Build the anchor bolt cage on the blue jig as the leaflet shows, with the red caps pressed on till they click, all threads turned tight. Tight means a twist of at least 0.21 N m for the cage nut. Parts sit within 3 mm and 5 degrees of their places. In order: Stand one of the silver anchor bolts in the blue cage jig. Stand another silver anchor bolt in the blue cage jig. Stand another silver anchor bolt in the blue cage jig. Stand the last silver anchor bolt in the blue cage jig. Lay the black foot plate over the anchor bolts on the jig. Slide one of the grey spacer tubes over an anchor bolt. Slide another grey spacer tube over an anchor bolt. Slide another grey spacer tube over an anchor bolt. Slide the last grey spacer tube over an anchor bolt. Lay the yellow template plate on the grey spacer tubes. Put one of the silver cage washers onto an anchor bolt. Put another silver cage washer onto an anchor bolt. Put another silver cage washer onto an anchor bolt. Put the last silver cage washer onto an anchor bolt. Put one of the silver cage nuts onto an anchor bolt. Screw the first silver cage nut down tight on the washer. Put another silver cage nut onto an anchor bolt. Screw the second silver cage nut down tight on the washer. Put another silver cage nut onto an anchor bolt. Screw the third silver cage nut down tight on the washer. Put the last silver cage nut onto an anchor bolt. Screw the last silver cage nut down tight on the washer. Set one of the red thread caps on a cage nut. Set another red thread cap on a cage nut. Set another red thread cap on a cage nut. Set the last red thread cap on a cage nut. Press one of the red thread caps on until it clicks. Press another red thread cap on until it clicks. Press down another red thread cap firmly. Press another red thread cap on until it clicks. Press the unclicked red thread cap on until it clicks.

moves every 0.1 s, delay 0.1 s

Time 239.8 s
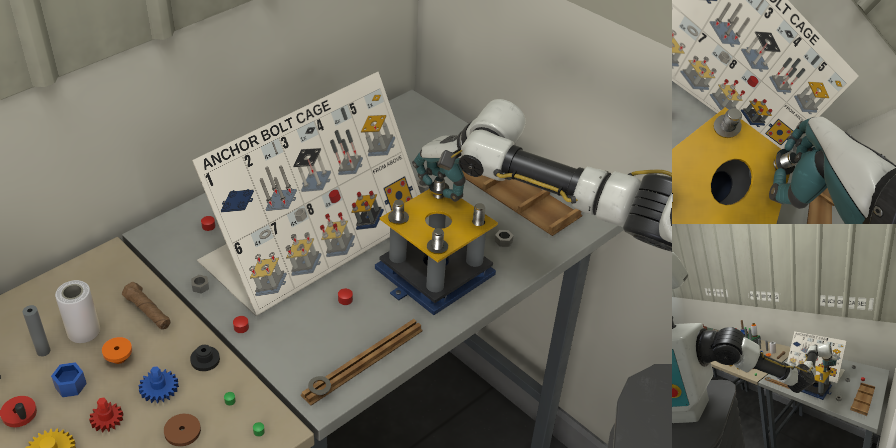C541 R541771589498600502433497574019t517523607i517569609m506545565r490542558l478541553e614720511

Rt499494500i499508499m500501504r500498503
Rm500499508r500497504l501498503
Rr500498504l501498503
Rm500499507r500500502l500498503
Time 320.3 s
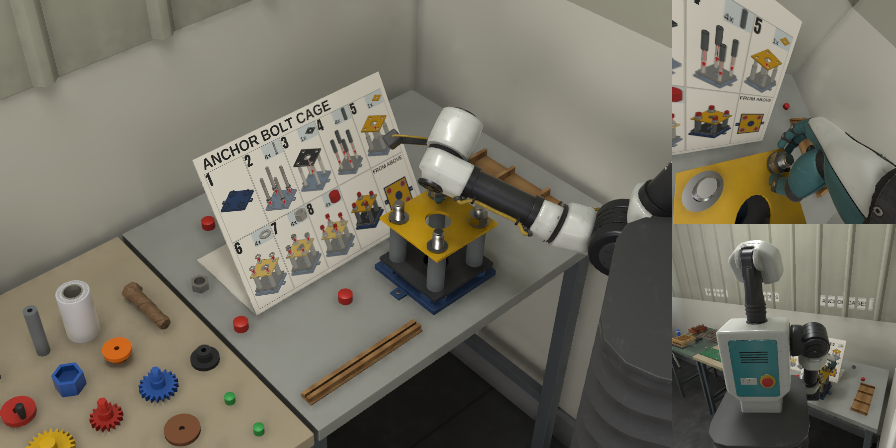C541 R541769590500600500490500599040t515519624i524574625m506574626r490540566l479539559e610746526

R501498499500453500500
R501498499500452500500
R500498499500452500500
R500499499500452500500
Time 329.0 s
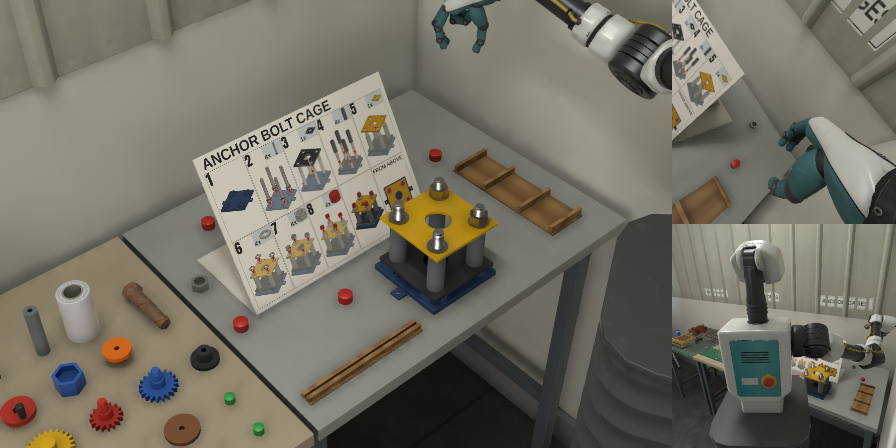C541 R557738663500600500408501539048t514515624i524578625m506579625r490540566l479539560e622704589

R502499500501499500500
R501498498
hold
R500498498500500500500 B500500501
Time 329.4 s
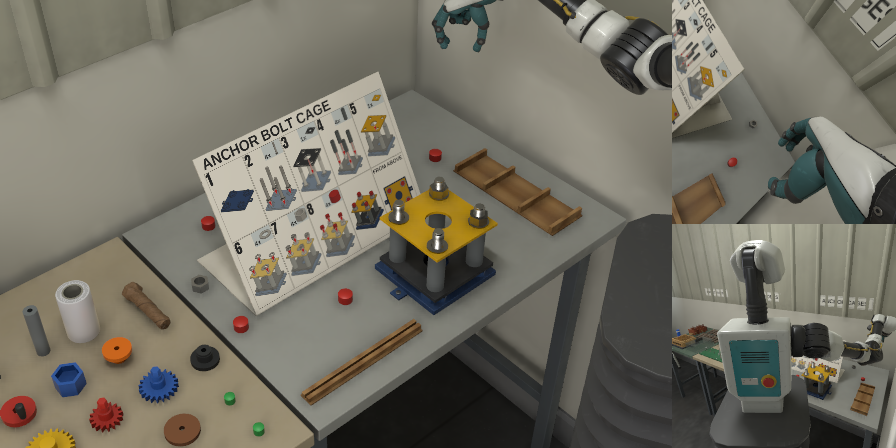C541 R557739665500600500407500536048t514515624i524578625m506579625r490540566l479539560e620703589

B501494508
B504483521
B507470535
B509461546
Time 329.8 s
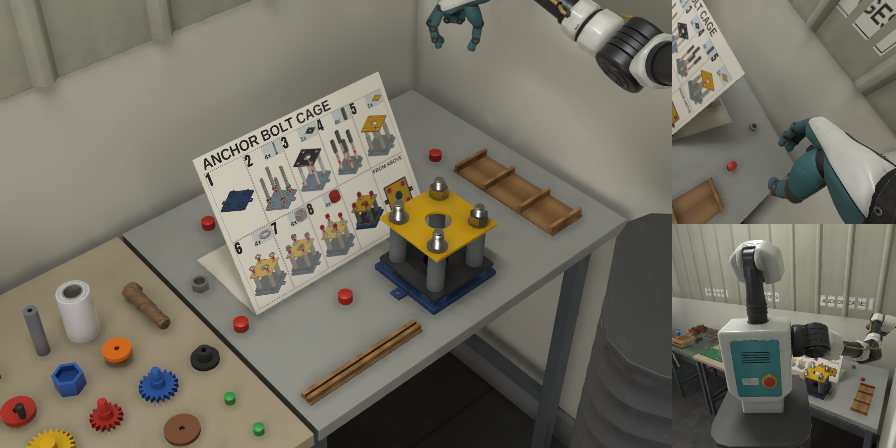C541 R550738665500600501405500532048t514515624i524578625m506579625r490540566l479539560e614702595

B510456552
B511456553
B510459551
B508466542
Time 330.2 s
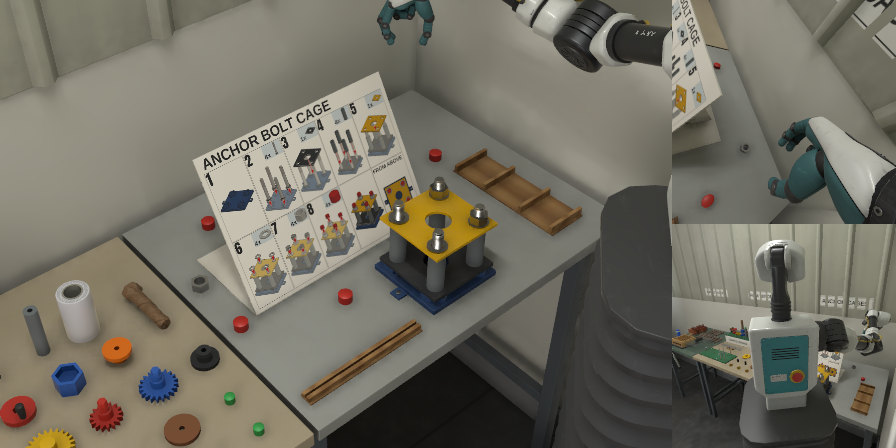C541 R528739673500600500402500520048t514515624i524578625m506579625r490540566l479539560e601702608

B505477529
B503489514
hold
hold
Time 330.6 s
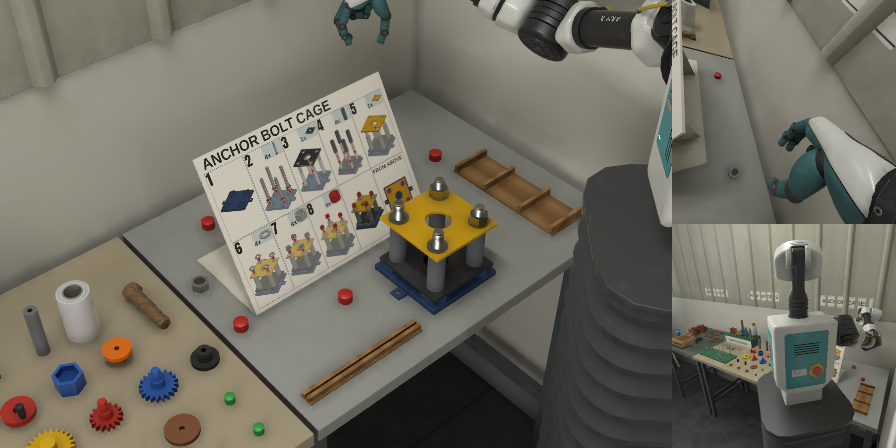C541 R510739673501600500401501511048t514515624i524578625m506579625r490540566l479539560e591703616

hold
hold
hold
hold
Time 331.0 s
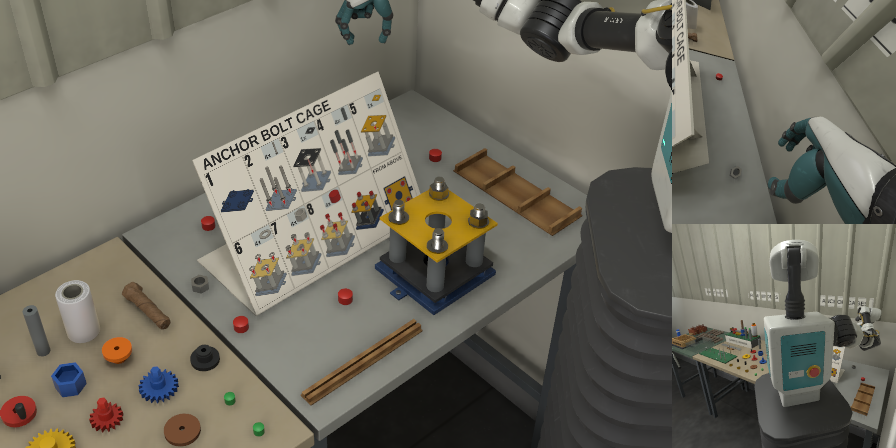C541 R511738672500600501401500511048t514515624i524578625m506579625r490540566l479539560e591703616

hold
hold
hold
hold
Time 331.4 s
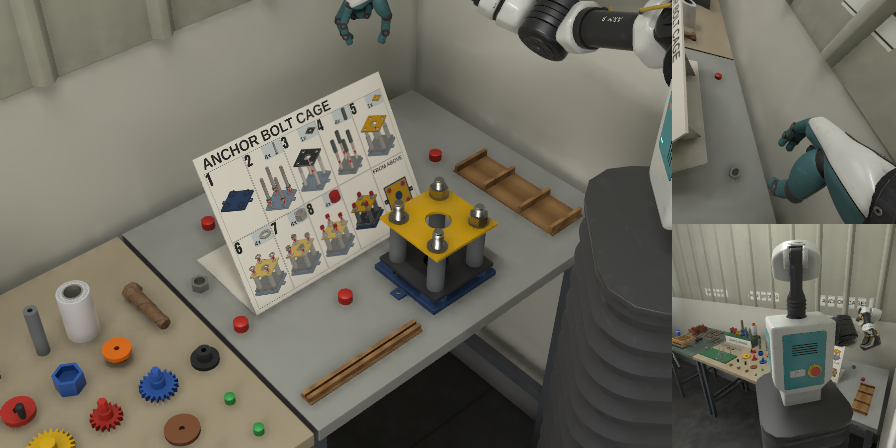C541 R510739673500600500401500511048t514515624i524578625m506579625r490540566l479539560e591703616

hold
hold
hold
hold
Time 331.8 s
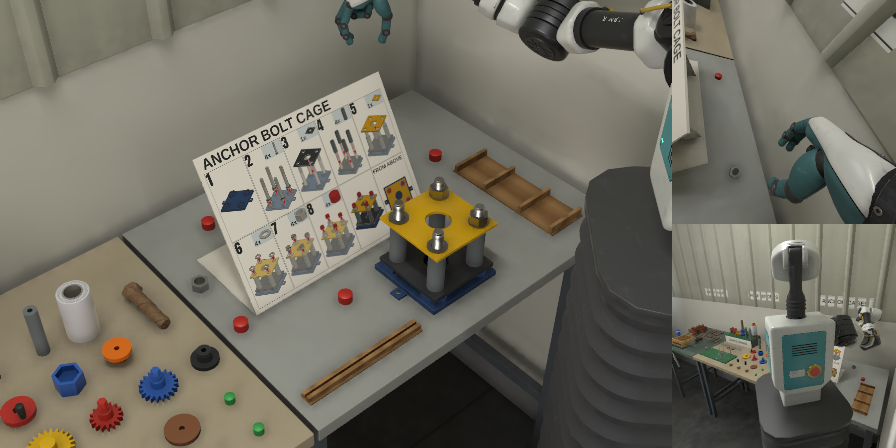C541 R511739673500600500401500511048t514515624i524578625m506579625r490540566l479539560e591702616

hold
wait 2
R503498497
hold
hold
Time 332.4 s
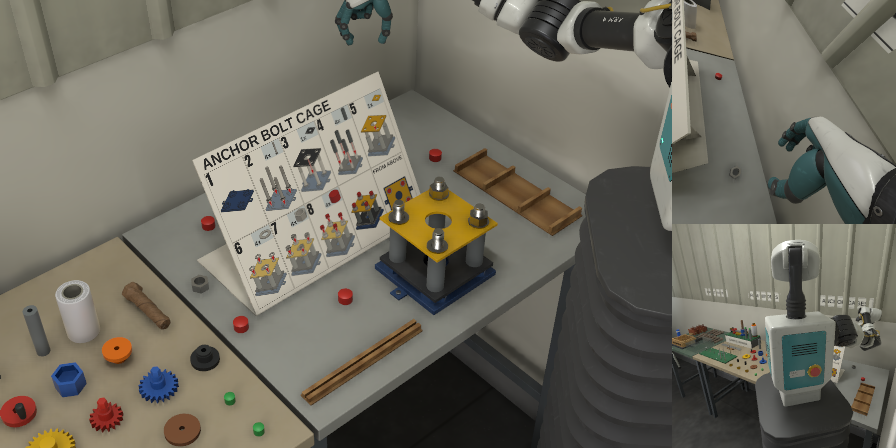C541 R511739672500600500401500511048t514515624i524578625m506579625r490540566l479539560e591703616

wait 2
R501500498
R501505498e498505500
R501512498e498513500
R502519498e498521501
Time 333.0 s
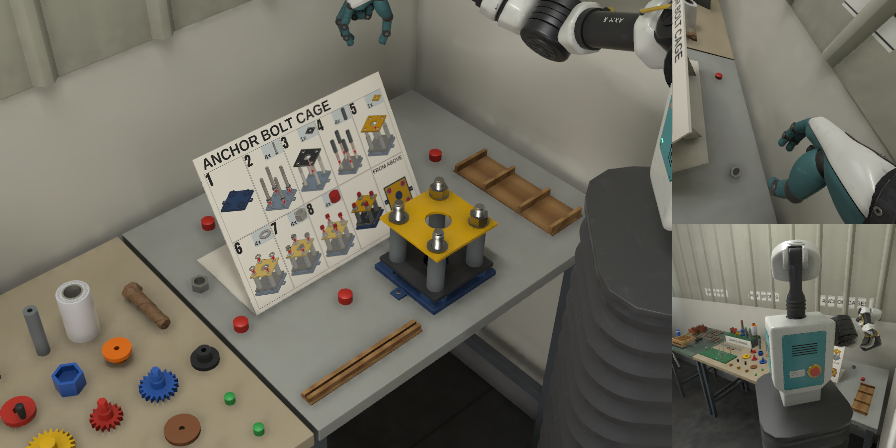C541 R511740672500600500401500511048t514515624i524578625m506579625r490540566l479539560e591705616

R502523499e498524501
R502527499e499525500
R501526498e499524500
R501522498e499522501
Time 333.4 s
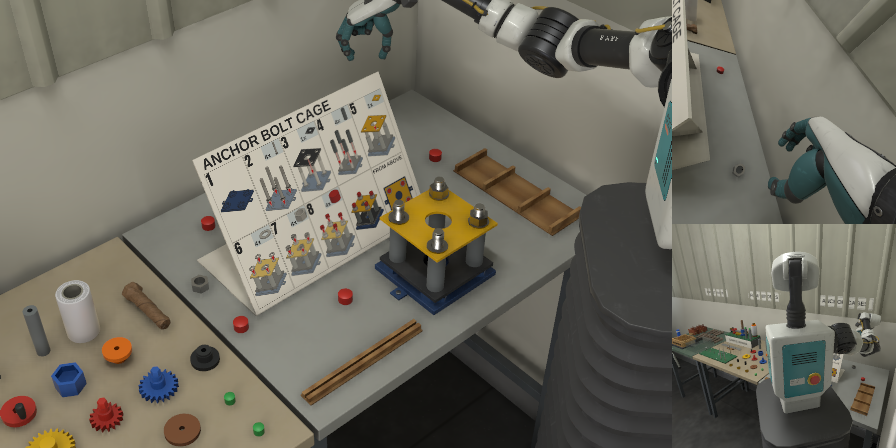C541 R511751673500600500401500511048t514515624i524578625m506579625r490540566l479539560e592715616

R501519498e498521501
R502518498e499521502
R502518498e499521502
R502518499e499521502
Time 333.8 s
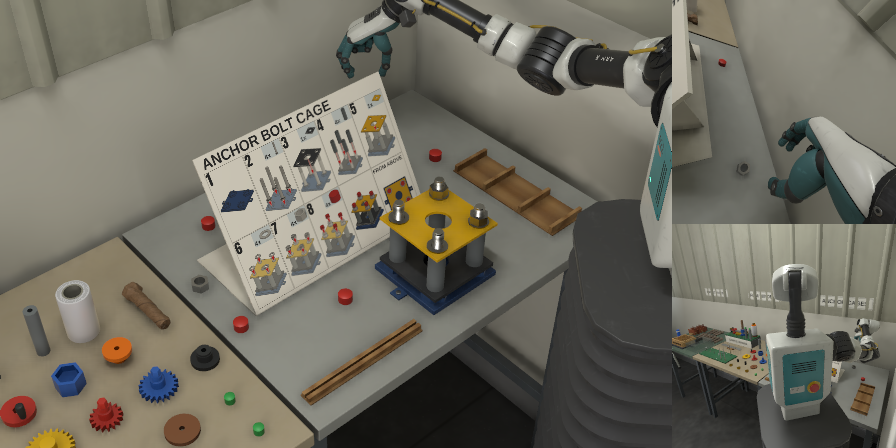C541 R511759672500600500401500511048t514515624i524578625m506579625r490540566l479539560e592722616

R501520499e499522502
R501520499500500500500e499523502
R501521498e500524502
R502521498e500524503
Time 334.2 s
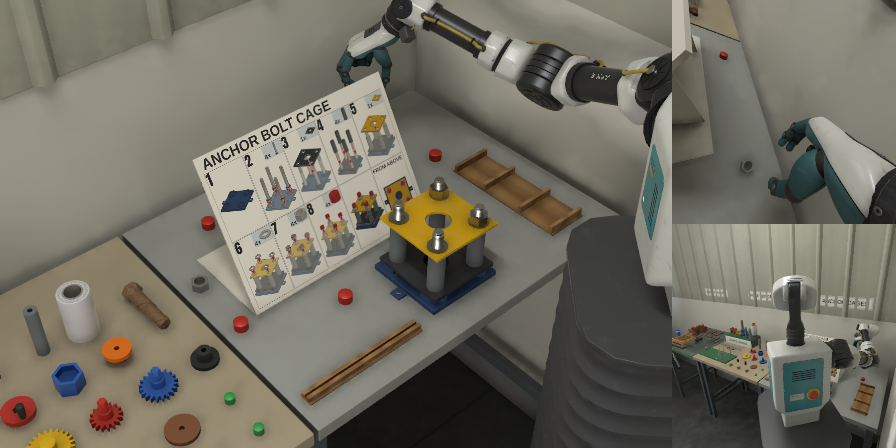C541 R511769673501600500401501511048t514515624i524578625m506579625r490540566l479539560e593733617

R502522498e501524503
R502521499e501523503
R501520498e501523503
R501520498e501523503
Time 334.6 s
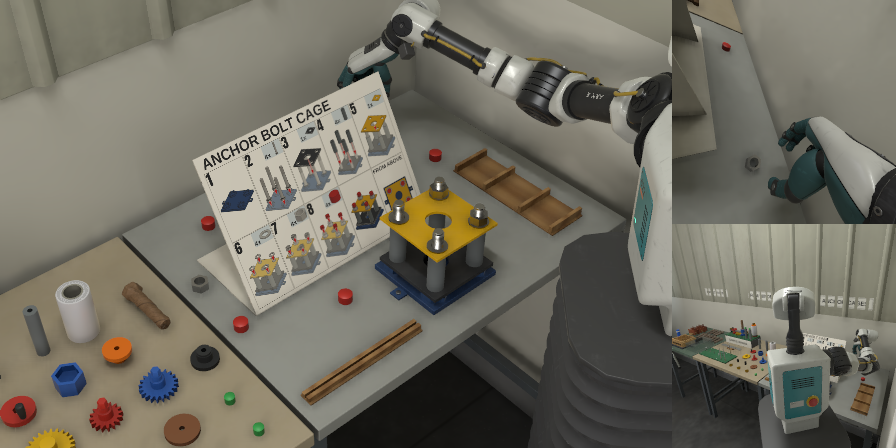C541 R511777672501600500401501511048t514515624i524578625m506579625r490540566l479539560e594740618

R501519498e501523503
R501519499e501522504
R502519499e502522504
R502517498e503521505
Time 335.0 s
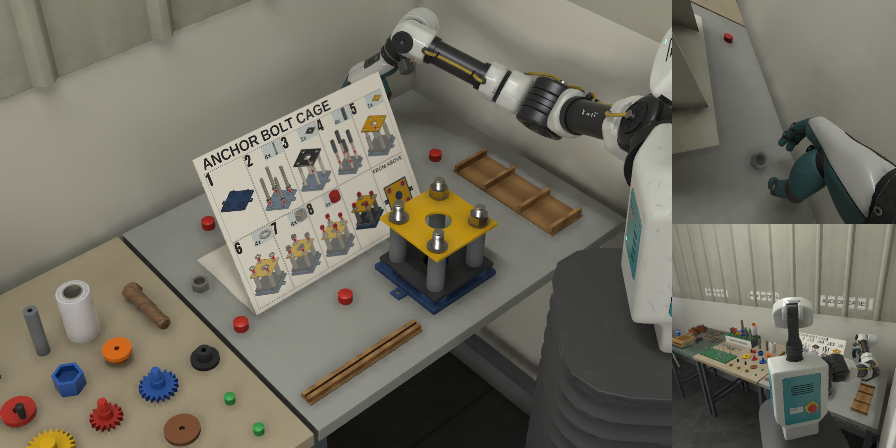C541 R511786672501600500401501511048t514515624i524578625m506579625r490540566l479539560e595751620

R501511498e503518505
R501504499e501510504
hold
R502497499
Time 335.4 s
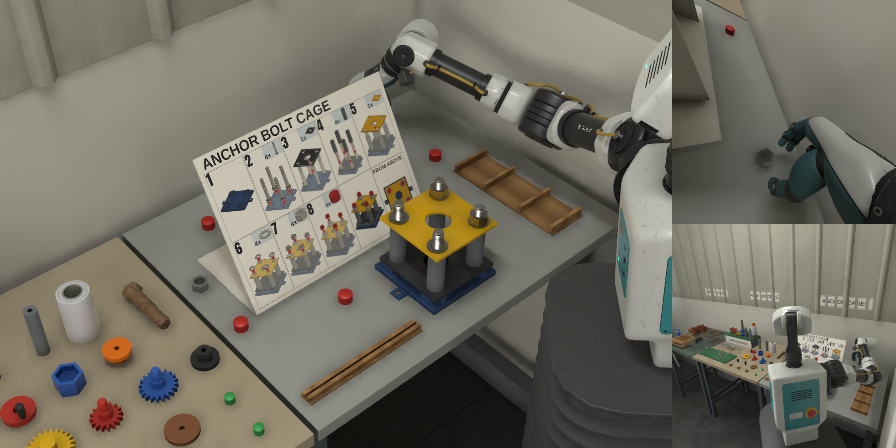C541 R511791672501600500401501511048t514515624i524578625m506579625r490540566l479539560e597756622

hold
hold
R501500498
hold
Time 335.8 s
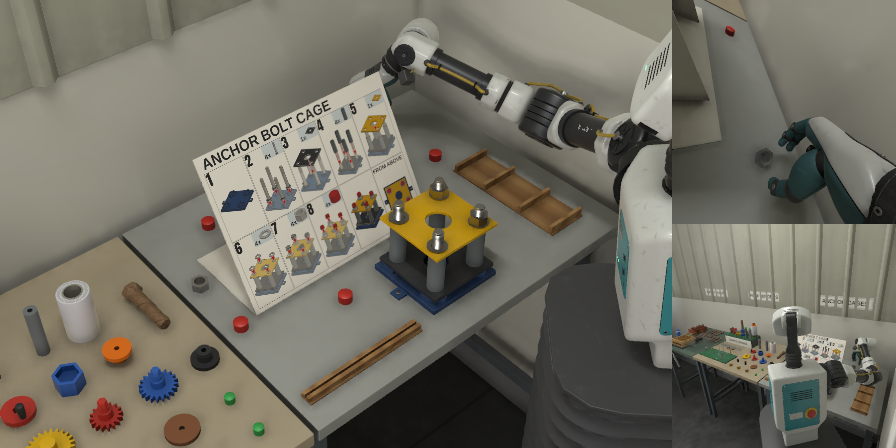C541 R511790672501600500401500511048t514515624i524578625m506579625r490540566l479539560e597756622

hold
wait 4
R501499500
hold
R501499499
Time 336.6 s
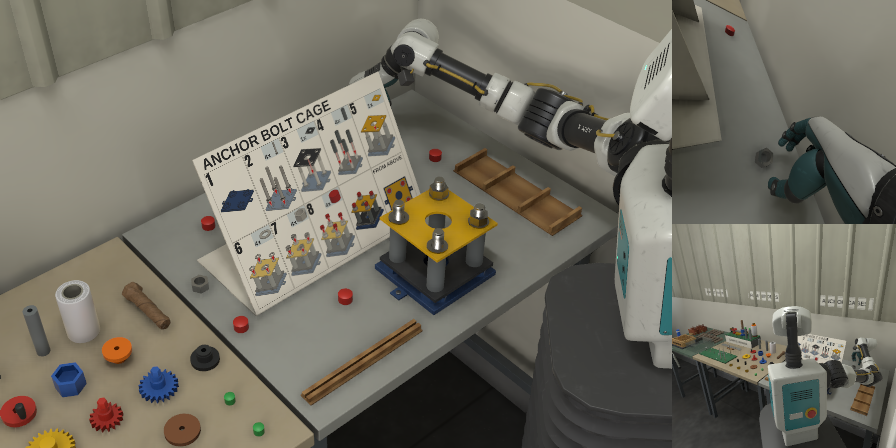C541 R511790673501600500401501511048t514515624i524578625m506579625r490540566l479539560e596756622

hold
hold
R496503494500500501500
R491510490
R492519489
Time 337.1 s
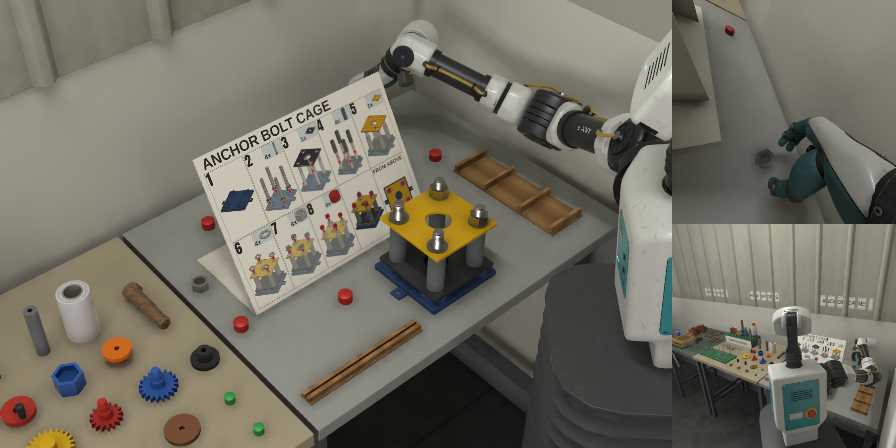C541 R510792672500600500401500511048t514515624i524578625m506579625r490540566l479539560e596756622

R496523493
R500521497
R501516499
R502508499
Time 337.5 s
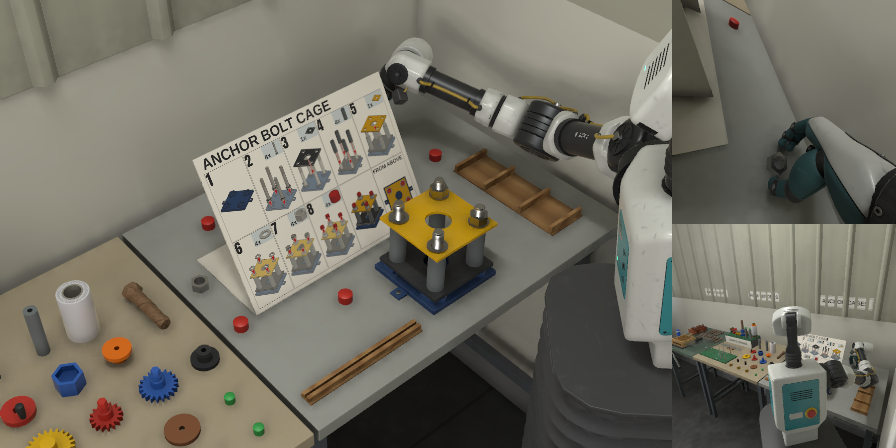C541 R508800670500600500401500511048t514515624i524578625m506579625r490540566l479539560e594760619

hold
hold
hold
hold
Rt502514500i497501500m498490501
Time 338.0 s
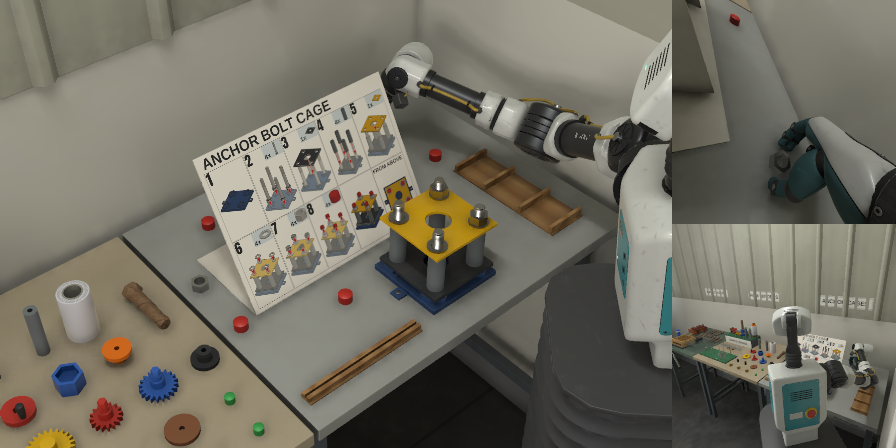C541 R508802670500600500401500511048t514515624i524578625m506579625r490540566l479539560e595761619

Ri498492501
R501499499t502513500i498492501m497491501
Rm498491501
Rt500502500m499491501
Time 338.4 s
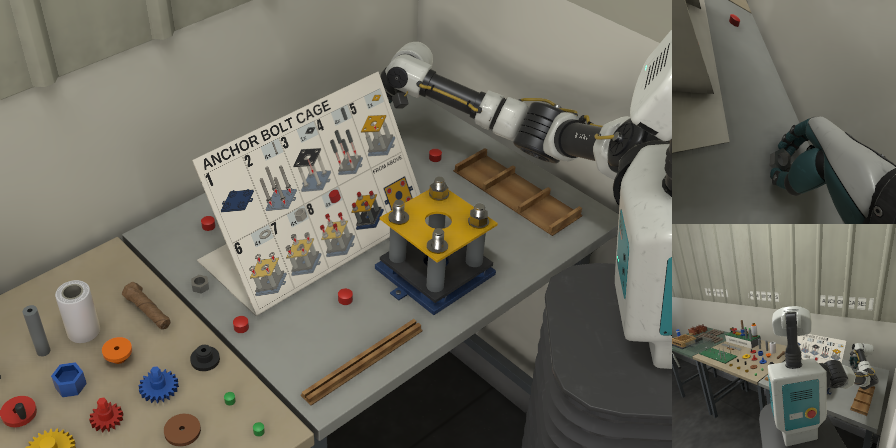C541 R508801670499600500401499511027t517528625i521572626m503568626r490540566l479539560e594761619

Rt500503500i500497500m500490500
Ri499496500m501490498
Rt499506499i499495500m501491498
Rt499509498i499495500
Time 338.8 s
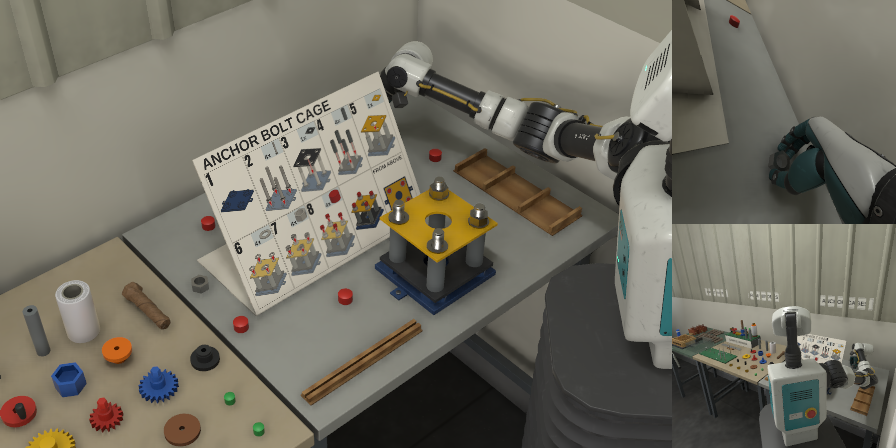C541 R507801670499600500401499511026t517526625i520569626m502564628r490540566l479539560e594761619

Rt498512497
Rt498514496
hold
hold
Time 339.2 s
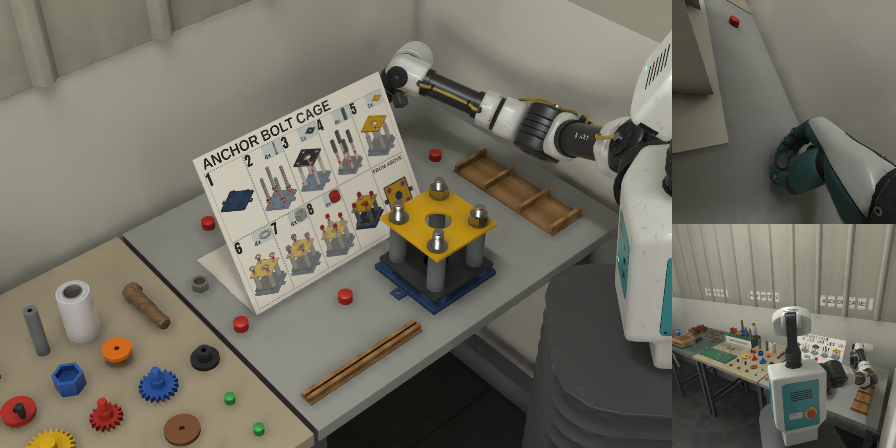C541 R508801670499600500401499511025t517527625i520569627m502564628r490540566l479539560e594761619

R502495499
R502490499
R502489499
Rt497503499
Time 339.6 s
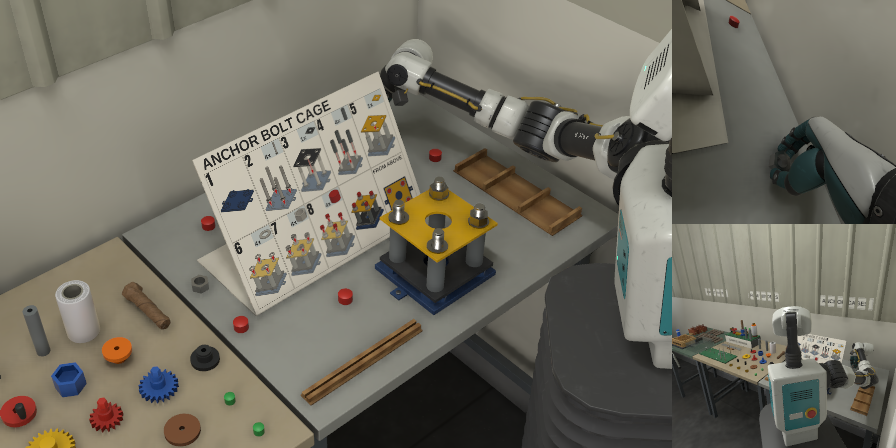C541 R508800670500600500401500511025t516527625i520569627m502565629r490540566l479539560e594761619

R502496498t497505499
Rt497507499
R501498499t498511498m501492498
Rt499515497m501491498
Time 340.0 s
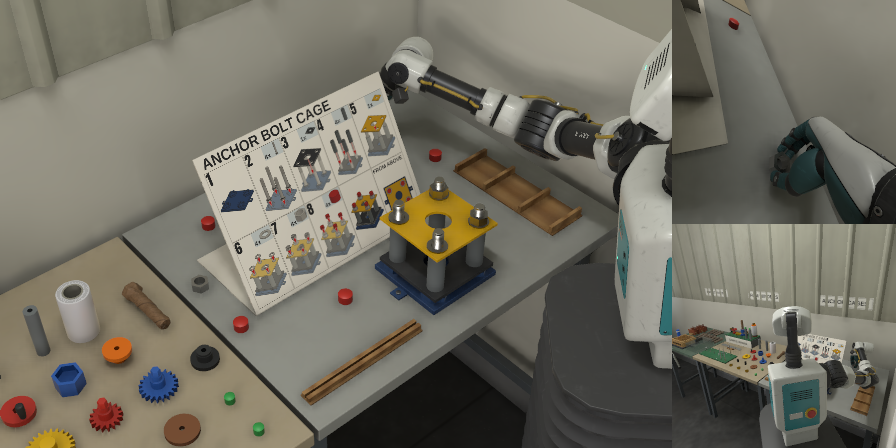C541 R508799670500600500401500511026t514525625i520568627m502564628r490540566l479539560e595760619

Rt500519495m501490498
hold
hold
R501497498t498502499
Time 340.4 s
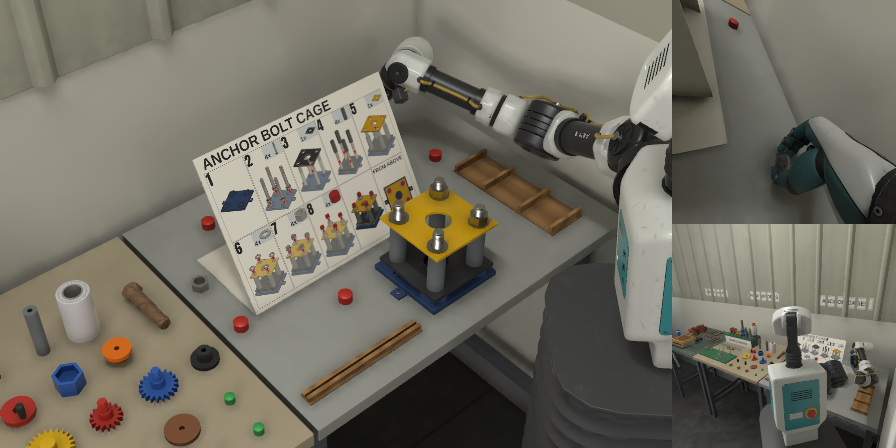C541 R508799670500600500401500511025t515528625i520569627m502566630r490540566l479539560e595760619

Rt498503499
Rt498506498
Rt499512497
Rt500516497i500497500m501491498
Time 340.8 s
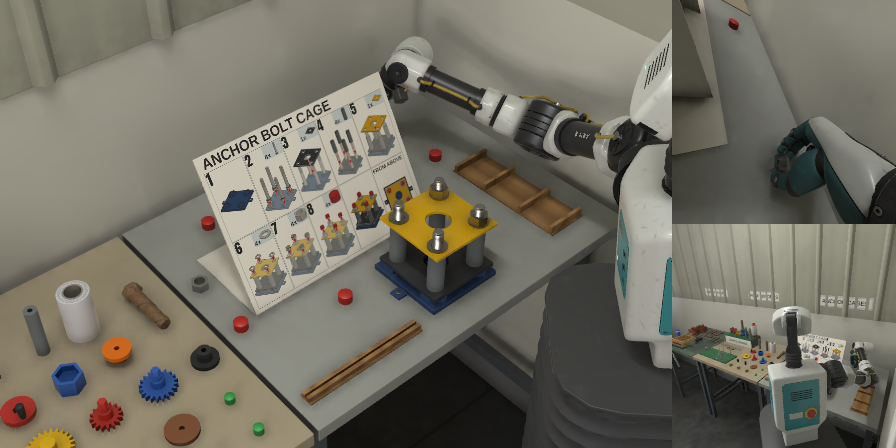C541 R508799670500600500401500511026t514524625i520567627m502563630r490540566l479539560e595760619

Rt500520496m501490498
R501496499
R501491499e498494499
R501485499500500501500t498502499e497488498
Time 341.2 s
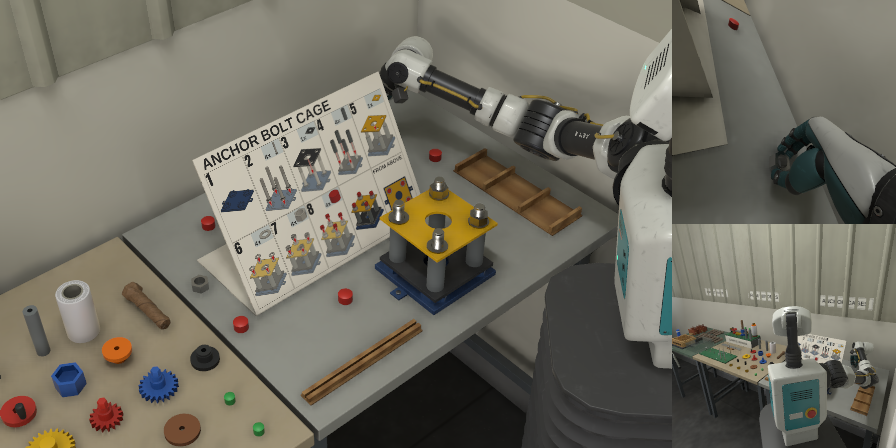C541 R508798670500600500401500511025t514528625i520569628m502565632r490540566l479539560e595760619

R501478498t498503498e496481496
R502474498t498506497e495477495
R502470498t499513496e494474495
R501470498t500518496m501490498e494474495
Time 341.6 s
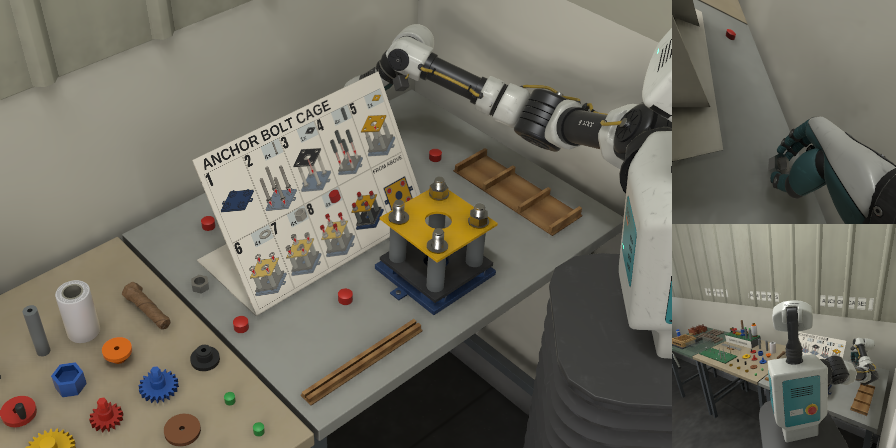C541 R508789670499600500401499511025t514524624i520566627m502562631r490540566l479539560e594751618

R500472498t501522496e494475495
R501475499e494476496
R502478499e495476496
R501476498e495475496
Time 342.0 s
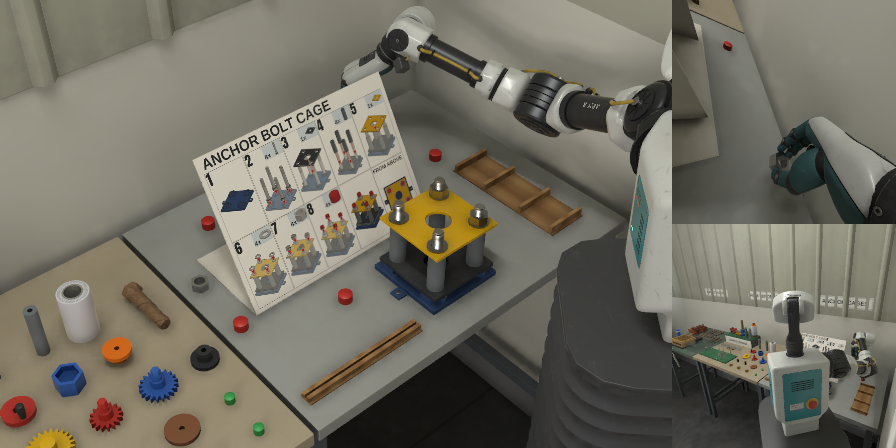C541 R508780670499600500401499511024t515528625i520570628m502565633r490540566l479539560e593744617

R501477498e495475496
R501475499e495475496
R502477498e496476497
R501477498e496475497
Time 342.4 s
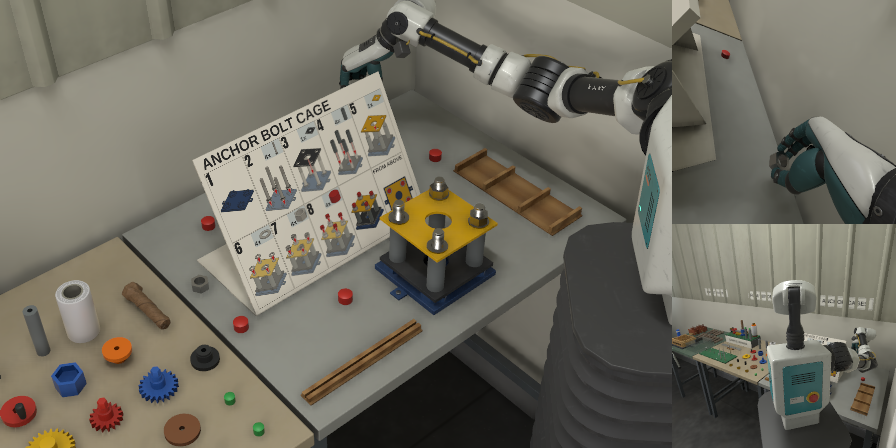C541 R508772670499600500401499511024t515529625i520570628m501565633r490540566l479539560e591735616

R502477498e496475497
R501477499e495474497
R502477499e496474497
R501476498e496474497
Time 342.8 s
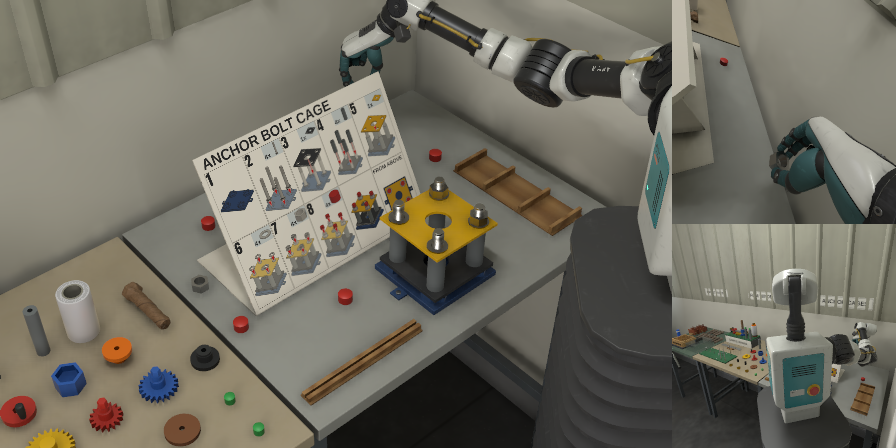C541 R508763670499600500401499511024t515529625i520570628m501565633r490540566l479539560e590724615

R501474498e496473498
R501475498e496473498
R502475498e496473498
R502475498e497473498
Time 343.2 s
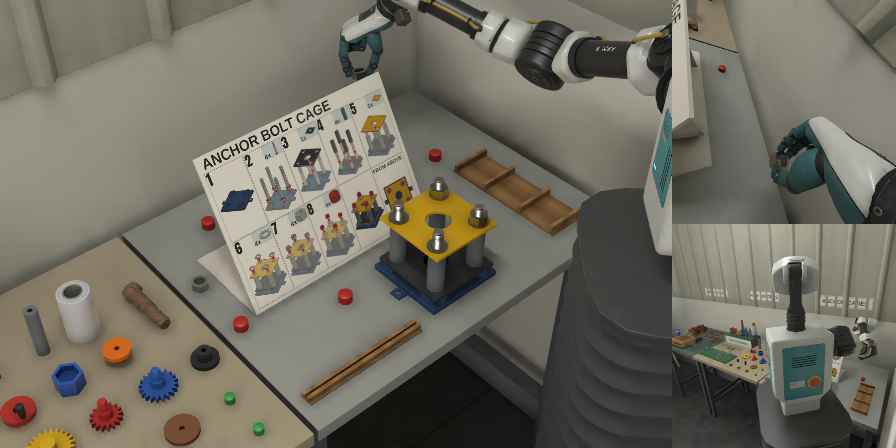C541 R508755670499600500401499511024t515529625i520570628m501565633r490540566l479539560e590716614

R502477498e496474498
R502482498e496477498
R501489498e496485498
hold
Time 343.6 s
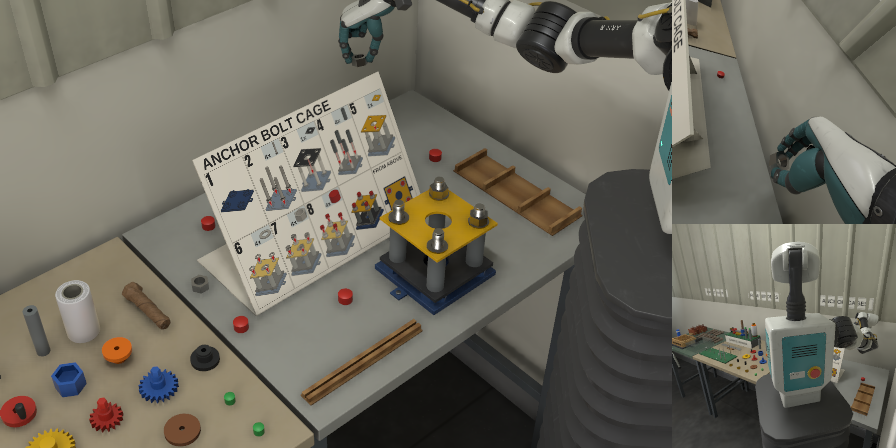C541 R508747670499600500401499511024t515529625i520570628m501565633r490540566l479539560e589706613

hold
R502497499
hold
hold
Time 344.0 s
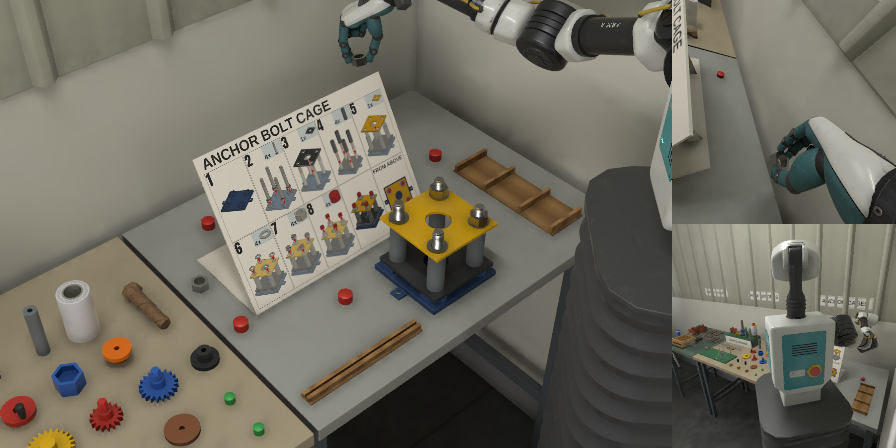C541 R508748670499600500401499511024t515529625i520570628m501565633r490540566l479539560e589706613

hold
B501503497
B504510490
R501496497t497500499 B508520481
B512529473
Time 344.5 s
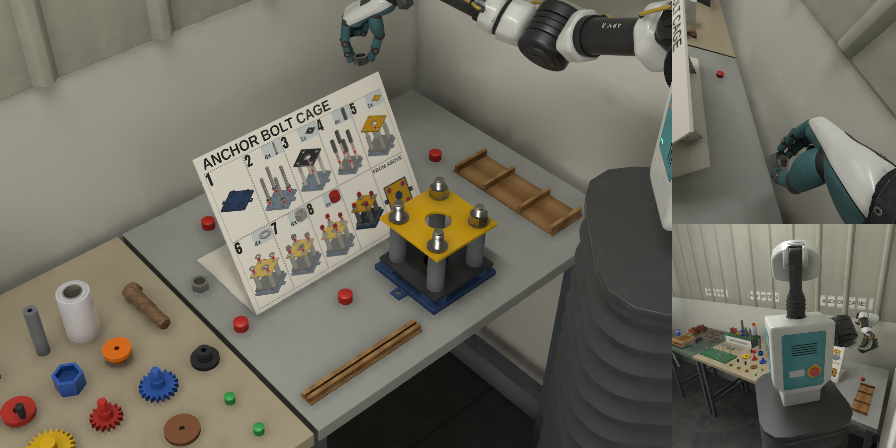C541 R509748670499600500401499512024t515529625i520570628m501565633r490540566l479539560e590706612

Rt497502498 B516538465
Rt498509497 B519546458
R501498498500500499500t499516496 B523553450
Rt501521496m501490498 B525556446
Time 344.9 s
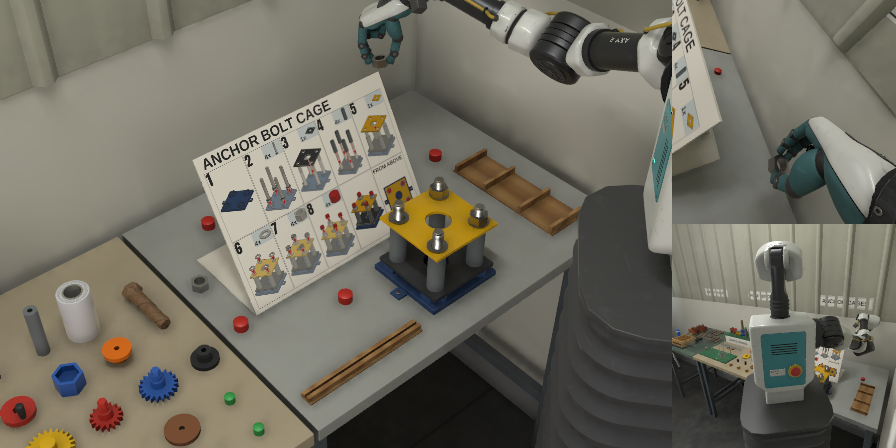C541 R518747666499600500402499522026t513523624i520566627m502561632r490540566l479539560e594706601

B527559443
B527562440
Rt498502500 B528563439
Rt498502500 B528564439
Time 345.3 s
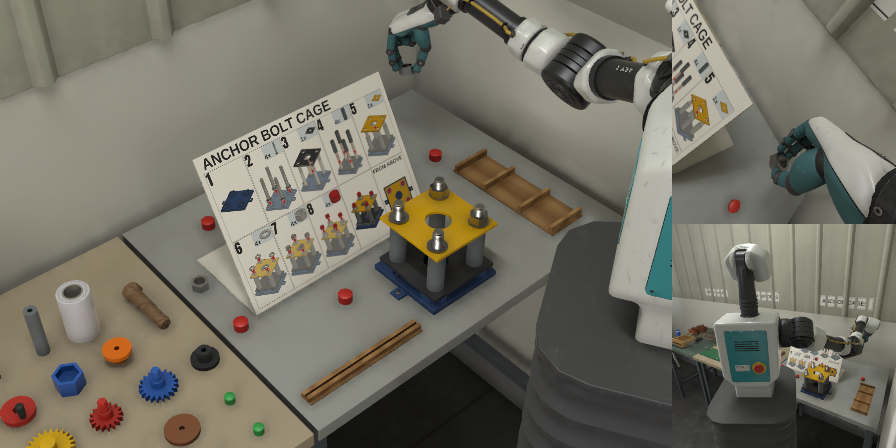C541 R533747658500600500407500538023t515528624i520569628m501565634r490540566l479539560e595706581

Rt498504499 B528562441
Rt499510498 B526560443
Rt500516496i500499500 B524554448
Rt501520494m501490497 B521549454
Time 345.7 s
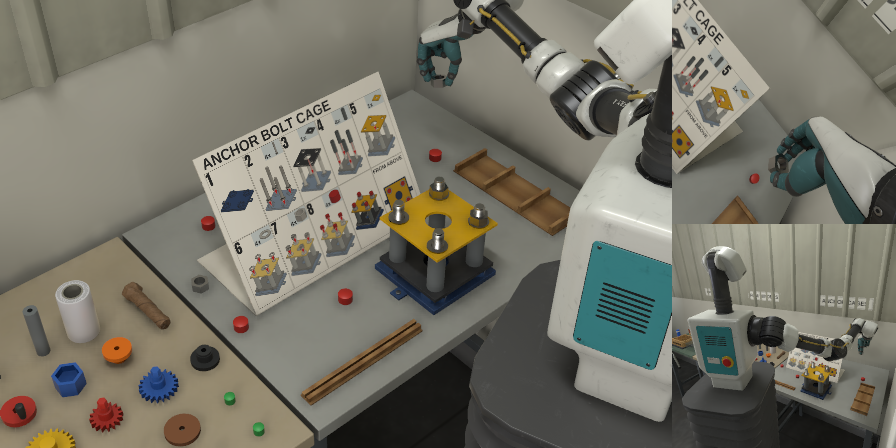C541 R546747646500600500415500553025t514524625i520566627m501561634r490540566l479539560e594706560

B518541460
B514534468
B510525476
B506516485
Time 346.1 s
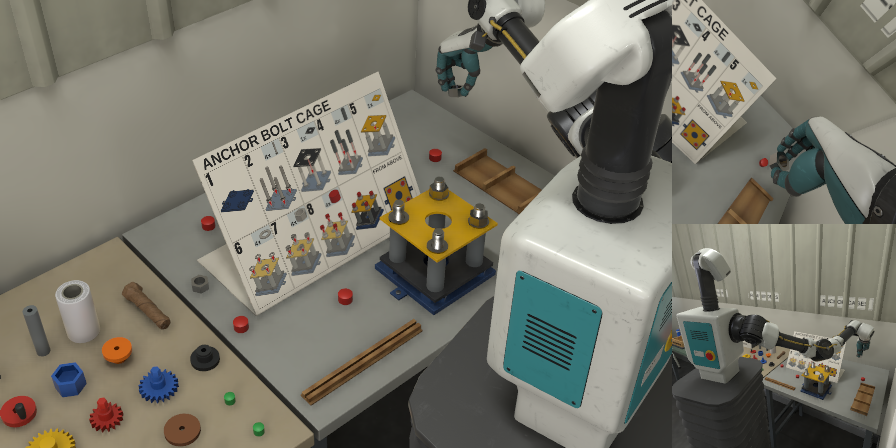C541 R554747637500600500423500564022t516529624i520569628m500564634r490540566l479539560e591705545

R501497498 B503506493
hold
hold
hold
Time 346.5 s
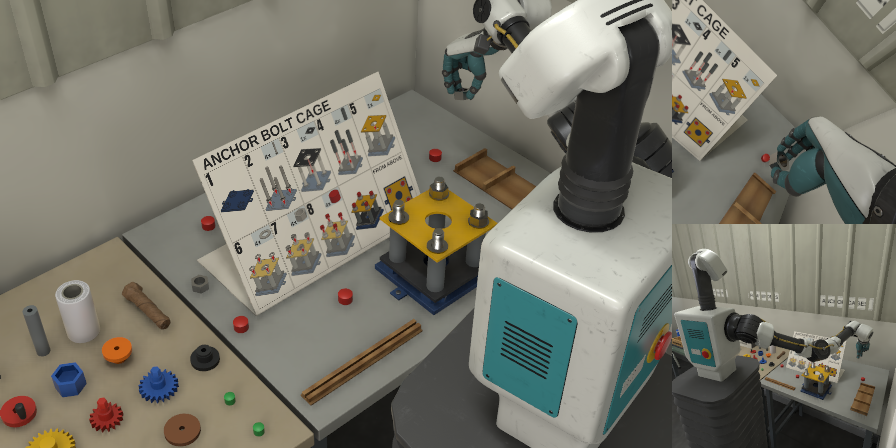C541 R556747636500600500424500565022t516529624i520569628m500564634r490540566l479539560e591705544

hold
hold
hold
R501498498
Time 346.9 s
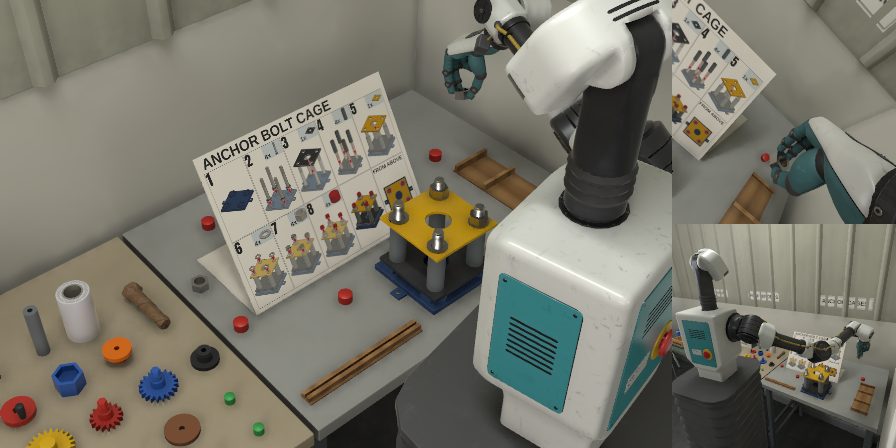C541 R556747636500600500424500565022t516529624i520569628m500564634r490540566l479539560e591706543

hold
hold
hold
hold
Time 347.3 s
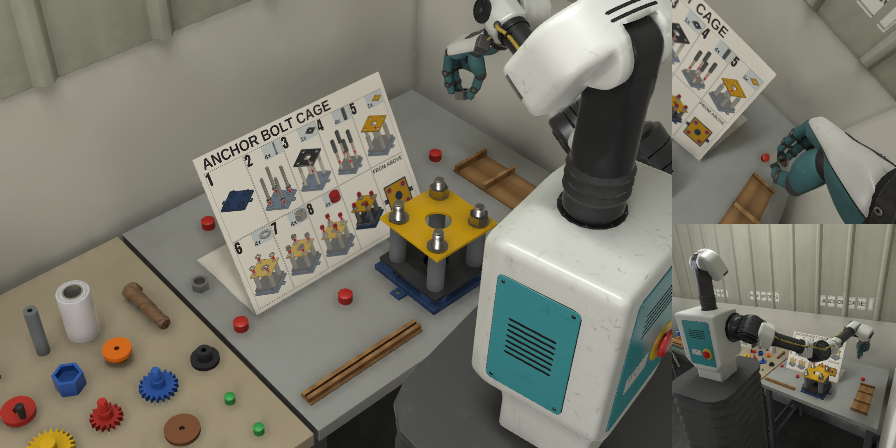C541 R556747636500600500424500565022t516529624i520569628m500564634r490540566l479539560e591706543

hold
hold
R496494489500497500500
R490491479500493500500
R483491467500487500500
